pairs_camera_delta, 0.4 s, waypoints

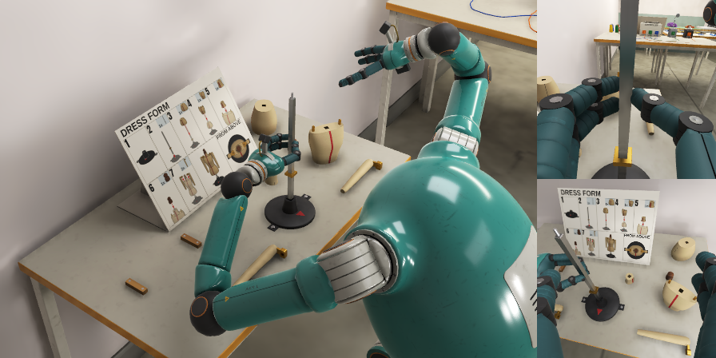R 210 -271 1670, -81 20 55, 38 -54 75, 126, tips 0 -75 146, 12 74 147, -12 74 147. L 55 -89 1715, 55 -46 70, 84 33 -44, 6, tips 0 11 145, 12 -12 146, -12 -12 146. Base. Camera 1915, 0 -80 -60

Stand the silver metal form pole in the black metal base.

R: position x=+0 y=+0 z=+0 | L: position x=+0 y=+19 z=+13 rotation rx=-0.1 ry=-0.2 rz=-0.2 grip=-6 thumb thumb_x=+0 thumb_y=-20 thumb_z=-11 index index_x=+0 index_y=+16 index_z=-7 middle middle_x=+0 middle_y=+17 middle_z=-7
